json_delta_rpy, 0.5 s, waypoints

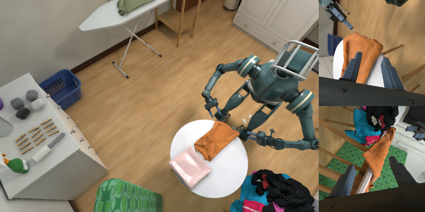R 365 -153 700, 35 92 -21, -49 36 79, 66. L 368 140 796, 3 -74 -67, -2 67 -74, 38. Base. Camera 1215 -14 2134, -34 -33 -88, -73 68 2

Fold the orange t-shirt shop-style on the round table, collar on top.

{"right": {"position": {"x": 25.3, "y": 55.4, "z": -18.3}, "grip": 0.57}, "left": {"position": {"x": 0.0, "y": -0.1, "z": 0.0}}, "base": {"forward": -0.2, "left": 0.0, "turn_left": 0.0}}
